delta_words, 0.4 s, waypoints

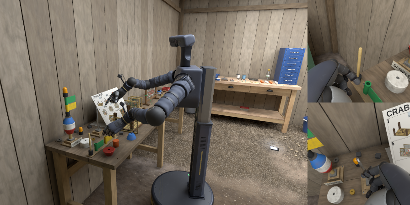R -307 395 1274, -31 62 -72, -74 31 59, 72, tips 15 -12 123, 15 105 124, 6 44 74, -10 40 66, -21 39 60. L -284 534 1075, -50 77 41, 64 0 77, 34, tips 15 -13 125, 16 -81 126, 6 -43 74, -10 -40 66, -21 -39 59. Base. Camera 1428, 1 29 96, 100 -2 0

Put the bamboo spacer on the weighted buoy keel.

R right 40 down 161 near 18 tipaway 17 cw 18 tipright 1 close 1t500500500i500500500m500500500r500500500l500500500 L right 0 open 1t500500500m500500500r500500499l500501499 B500500500
